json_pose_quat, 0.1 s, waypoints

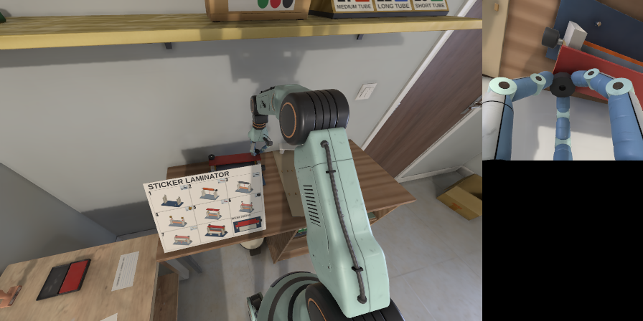R 606 -50 158, 0 -1 -100, 30 96 -1, 25, tips 0 -20 145, 18 10 145, -17 11 145. Base. Camera 47 189 715, 67 -19 -72, -27 -96 0
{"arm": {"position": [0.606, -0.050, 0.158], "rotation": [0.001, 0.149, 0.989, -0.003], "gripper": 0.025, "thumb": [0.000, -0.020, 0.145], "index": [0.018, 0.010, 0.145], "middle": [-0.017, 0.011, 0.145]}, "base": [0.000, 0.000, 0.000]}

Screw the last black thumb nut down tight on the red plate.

{"arm": {"position": [0.605, -0.052, 0.158], "rotation": [0.002, 0.476, 0.879, 0.001], "gripper": 0.010, "thumb": [0.000, -0.007, 0.139], "index": [0.001, 0.000, 0.136], "middle": [-0.001, 0.000, 0.136]}, "base": [0.001, 0.000, 0.000]}
